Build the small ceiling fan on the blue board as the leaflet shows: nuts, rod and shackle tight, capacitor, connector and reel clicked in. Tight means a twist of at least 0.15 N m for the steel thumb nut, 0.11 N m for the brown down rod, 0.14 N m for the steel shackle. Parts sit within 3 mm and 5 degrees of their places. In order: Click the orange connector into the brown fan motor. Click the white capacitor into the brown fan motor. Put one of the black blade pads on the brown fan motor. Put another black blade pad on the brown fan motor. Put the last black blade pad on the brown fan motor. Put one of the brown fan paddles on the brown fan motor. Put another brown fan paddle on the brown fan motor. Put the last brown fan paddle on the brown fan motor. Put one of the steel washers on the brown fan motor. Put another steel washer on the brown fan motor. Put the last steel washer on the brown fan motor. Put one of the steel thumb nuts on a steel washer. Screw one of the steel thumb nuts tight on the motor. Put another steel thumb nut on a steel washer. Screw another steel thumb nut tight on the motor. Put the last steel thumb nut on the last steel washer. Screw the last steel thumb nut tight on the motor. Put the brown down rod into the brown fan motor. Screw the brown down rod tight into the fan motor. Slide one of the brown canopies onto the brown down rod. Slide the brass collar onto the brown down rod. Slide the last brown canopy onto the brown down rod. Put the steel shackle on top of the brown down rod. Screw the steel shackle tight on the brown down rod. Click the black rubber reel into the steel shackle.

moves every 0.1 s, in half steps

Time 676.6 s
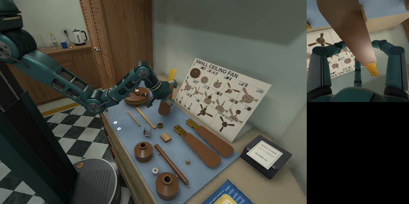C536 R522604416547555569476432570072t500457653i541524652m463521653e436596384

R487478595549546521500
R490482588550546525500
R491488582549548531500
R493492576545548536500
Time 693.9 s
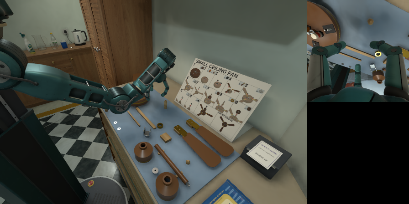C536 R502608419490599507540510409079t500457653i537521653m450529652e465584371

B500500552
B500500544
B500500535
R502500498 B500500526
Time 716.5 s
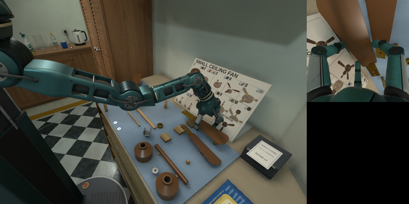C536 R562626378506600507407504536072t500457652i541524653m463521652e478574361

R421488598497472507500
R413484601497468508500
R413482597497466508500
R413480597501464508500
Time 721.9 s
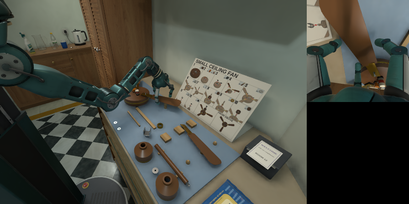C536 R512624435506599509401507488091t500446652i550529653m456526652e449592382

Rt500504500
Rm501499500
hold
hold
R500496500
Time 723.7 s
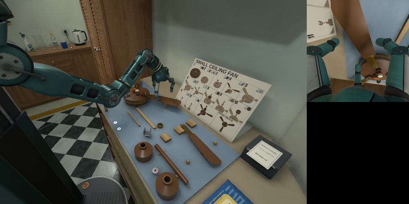C536 R512615435506599509401507488101t500440652i551529653m450529652e451589385

Rt500494500m493504500
Rt500495500m494504500
Rt500496500m495503500
Rt500497500m496502500
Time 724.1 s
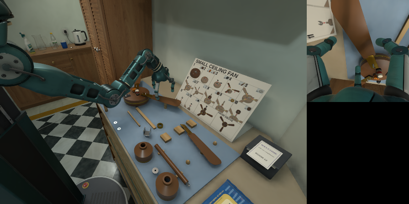C536 R512615435506599509401507488111t500433652i551529653m443533653e451589385

Rt500497500m496502500
Rt500497500m496502500
Rt500497500
Rt500497500m497502500
R502500498t500495500m497502500
R507502489500504502500
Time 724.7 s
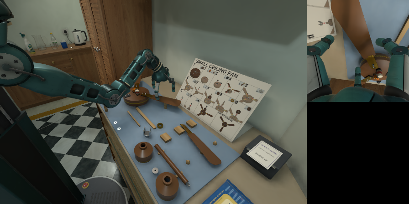C536 R512615435506599509401507488120t500427653i551529653m437537653e451589385

R512504474499508504500
R526506452497518507500
R539506430497526508500
R552506410495534509500t500501500
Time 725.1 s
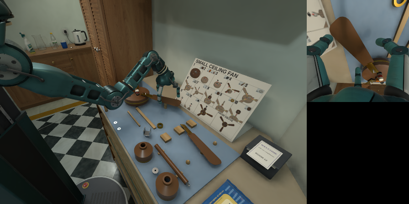C536 R517616426502600507400502500122t500424652i551529653m436537653e455589381

R560506399493538507500
R564506394491536507500
R561508392491532509500
R561510390493528507500
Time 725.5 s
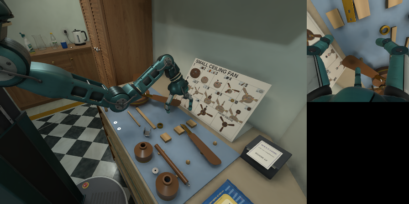C536 R532618400496600501404496529122t500425653i551529653m436537653e464586374

R561512390495524507500
R559516391497520505500
R559518391498516502500
R555522391496516499500
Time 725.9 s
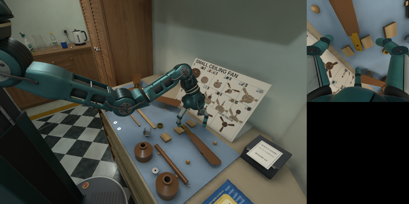C536 R543621380493600500409493541122t500425653i551529653m436537653e472582363

R553522391495516497500
R547520402495516497500
R537518416497514496500
R526512442497508496500
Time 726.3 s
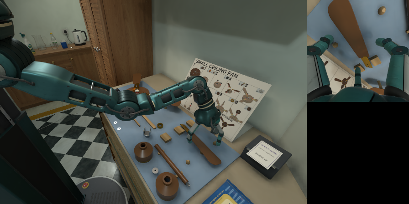C536 R553626357495600498415496552122t500425653i551529653m436537653e477579354

R515508464498506498500
R508504485
hold
R500500500
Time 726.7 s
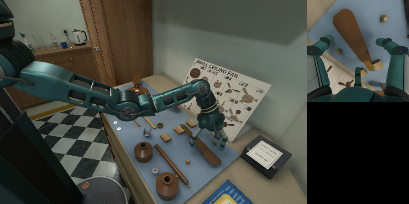C536 R555627354495600498416497553122t500425653i551529653m436537653e479578352

hold
hold
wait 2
R500508500
R500518500
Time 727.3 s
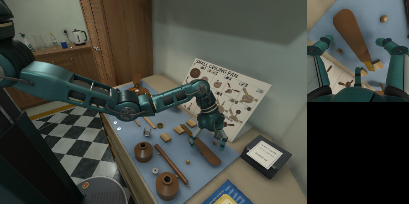C536 R555628354495600498415497553122t500425653i551529653m436537653e478578352

R500528500
R500534500
R498532500
R498526500
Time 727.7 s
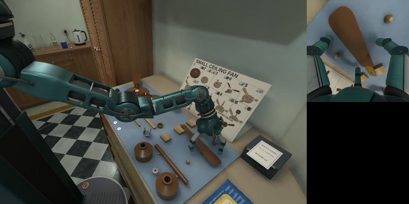C536 R555634354495600498416497553122t500425653i551529653m436537653e478579352

R498518500
R498512500
hold
hold
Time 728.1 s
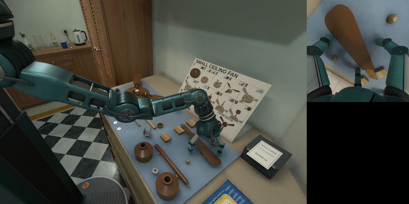C536 R554637354495600498415497553122t500425653i551529653m436537653e477580352

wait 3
Rm499501499
R498500498m499500500
R495500497
R495500495
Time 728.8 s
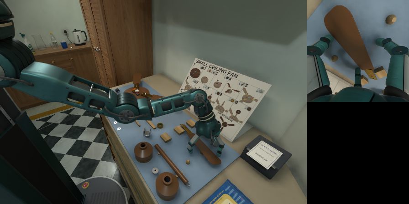C536 R554637353495600498415497553122t500425653i551529653m435538653e477580351

R493500495
R493500497
R493500497
R493500495500498500500t500498500m501499500
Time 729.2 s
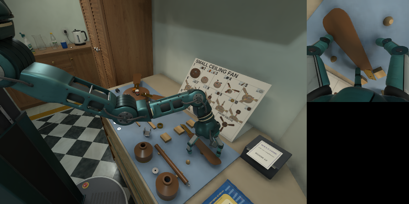C536 R553637352495600498415497553123t500425652i551529653m434538653e476582351

R493500495500494500500t500496500m502499500
R495500495502492502500m503498500
R497500496502492502500t500496500
R500498498502494502500m503498500
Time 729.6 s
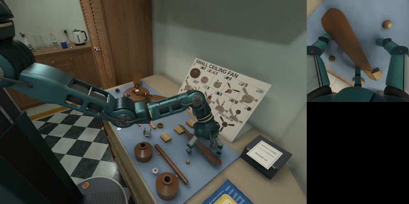C536 R552636352495600499413496549125t500420652i551529653m436537652e475584350

R498500498t500499500m502499500
Rt500504500
Rt500506500m500500501
Rt500507500m499501501
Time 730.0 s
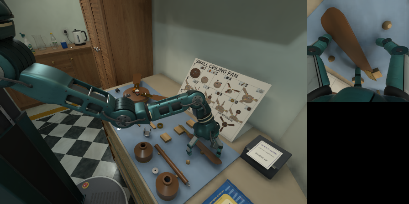C536 R552636352495600499412496548123t500423652i551529653m436537652e474584349

R500500500t500507500m498501501
hold
Rt500502501
Rt500500502
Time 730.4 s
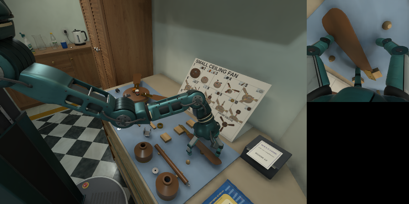C536 R552636351495600499412496548122t500427652i551529653m434538653e475584349

Rt500502502m502499499
hold
hold
R500500500
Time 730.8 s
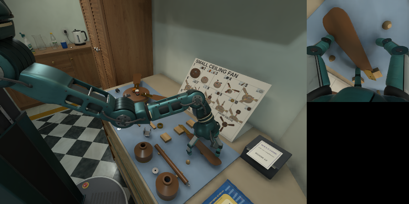C536 R552636352495600499412496548121t500427654i551529653m434538652e474584349

R500496500
R502494502
R507492505t500494498m501499502
R508492511t500494498m500500501
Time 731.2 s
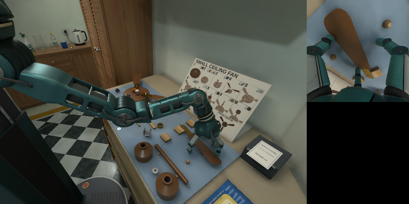C536 R553635352494600499412496548122t500425653i551529653m435537653e475583350

R506496517500498498500t500497499
R497500525498496498500t500501500
R488502530496494499500
R482504531496492499500
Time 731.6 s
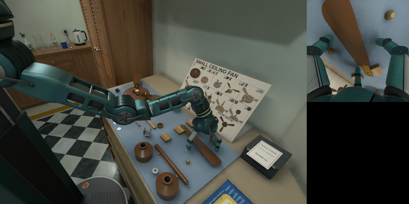C536 R552635358496600497411498545122t500424652i551529653m435537653e475583352

R482504527497494496500t500501500
R488506518498496498500
R495506509
hold
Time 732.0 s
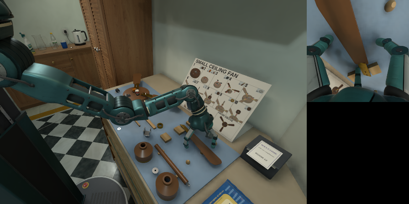C536 R549636361497600495410499543122t500425652i551529653m435537653e472586355

R500502500
hold
R500500500
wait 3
R498500500500502500500
R496502501502504500500
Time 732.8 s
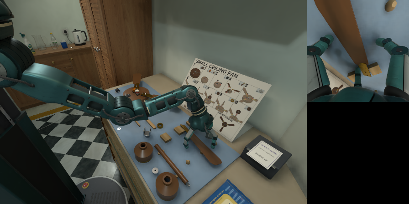C536 R549636361497600495410499543122t500425652i551529653m435537653e472586355

R496502499502506502500
R495502497502506502500
R495500497m500500499
R493500495500496500500
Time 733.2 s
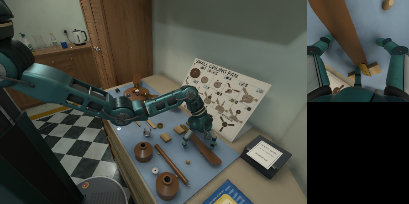C536 R548637361496600497412498547122t500425652i551529653m435538653e472586354

R493498493500494502500
R493498493502494502500
R495500495502494502500m501500501
R495500495502494502500
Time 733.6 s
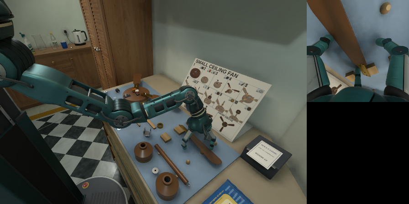C536 R547636359495600498410496543122t500425652i551529653m435538652e470588353

Rm502499502
hold
hold
hold
